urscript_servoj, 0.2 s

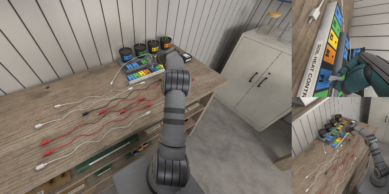R joints 36 45 -3 66 59 46 -134, 617 -291 55, 49 -37 -79, 64 77 4, 1, tips 12 29 104, 13 48 106, 5 38 52. Torso joints 481. Base. Head -30 49. Camera 6 119 571, 57 -34 -75, -51 -86 0
servoj([0.6259, 0.7804, -0.0441, 1.1513, 1.0351, 0.8111, -2.3375])
rq_move(251)
set_thumb([0.012, 0.029, 0.104])
set_index([0.013, 0.048, 0.106])
set_middle([0.005, 0.038, 0.052])
set_torso([0.481])
set_base([0.000, 0.000, 0.0000])
set_head([-0.5317, 0.8492])

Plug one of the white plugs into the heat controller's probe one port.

servoj([0.6232, 0.7857, -0.0482, 1.1415, 1.0283, 0.8167, -2.3258])
rq_move(255)
set_thumb([0.016, 0.043, 0.099])
set_index([0.016, 0.033, 0.100])
set_base([0.000, 0.000, 0.0001])
